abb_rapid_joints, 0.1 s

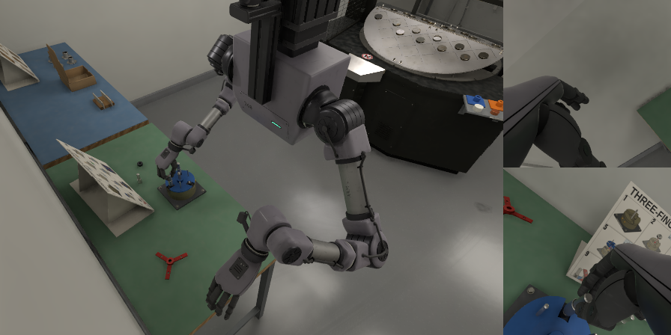R joints -43 26 113 9 -31 19, 248 -376 138, 1 2 -100, 100 -1 1, 6, tips 15 34 124, 21 56 125, 5 55 125, -12 43 56, -28 40 51. L joints 9 40 127 -145 92 -157, 440 270 409, 0 0 -100, -100 0 0, 96, tips 15 12 123, 26 -105 124, 5 -106 125, -16 -106 122, -40 -102 103. Torso joints 737. Base. Camera 650 517 1193, -50 -48 -72, -73 68 5
T_ROB_R: MoveAbsJ [-42.7,25.8,112.5,8.7,-31.1,19.4], vmax, fine, tool0;
T_ROB_R: g_MoveTo 6.3;
T_ROB_R: Set_thumb [14.6,34.4,123.8];
T_ROB_R: Set_index [21.3,56.2,124.8];
T_ROB_R: Set_middle [5.0,55.2,125.0];
T_ROB_R: Set_ring [-11.8,42.8,55.7];
T_ROB_R: Set_little [-27.7,39.8,51.1];
T_ROB_L: MoveAbsJ [9.4,40.4,126.5,-144.9,91.7,-157.2], vmax, fine, tool0;
T_ROB_L: g_MoveTo 96.0;
T_ROB_L: Set_thumb [15.0,12.0,123.1];
T_ROB_L: Set_index [25.9,-105.4,124.4];
T_ROB_L: Set_middle [5.0,-106.2,125.3];
T_ROB_L: Set_ring [-16.1,-106.3,121.7];
T_ROB_L: Set_little [-39.7,-102.0,103.2];
Set_torso [736.9];
Set_base [0.0,0.0,0.0];

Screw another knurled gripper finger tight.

T_ROB_R: MoveAbsJ [-39.5,14.2,110.4,-18.5,-40.9,50.6], vmax, fine, tool0;
T_ROB_R: g_MoveTo 0.0;
T_ROB_R: Set_thumb [15.9,43.6,121.2];
T_ROB_R: Set_index [21.3,52.1,123.8];
T_ROB_R: Set_middle [5.0,50.7,123.0];
T_ROB_R: Set_ring [-11.7,42.8,55.6];
T_ROB_R: Set_little [-27.3,39.3,51.3];
T_ROB_L: MoveAbsJ [9.4,40.3,126.5,-144.9,91.7,-157.3], vmax, fine, tool0;
Set_base [-0.1,-0.1,0.0];
